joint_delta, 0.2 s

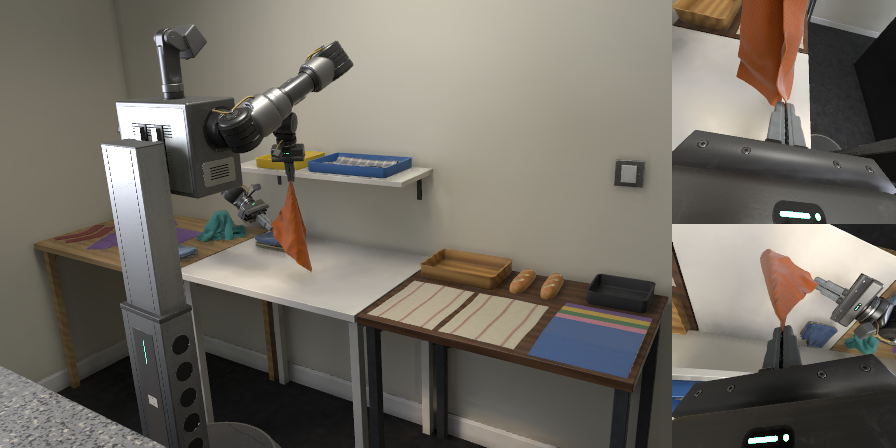R joints 118 14 -116 129 -55 -5 -13, 439 -79 1198, 22 16 -96, -56 83 1, 2. L joints 67 35 -116 109 -4 -3 54, 410 17 1009, 5 -84 -54, -100 -4 -3, 2. Torso joints 939. Base. Camera -1066 -1552 1645, 73 62 -29, 63 -77 -6

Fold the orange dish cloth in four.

R506484495501487507594498 L511498497509485486507498 B500500500
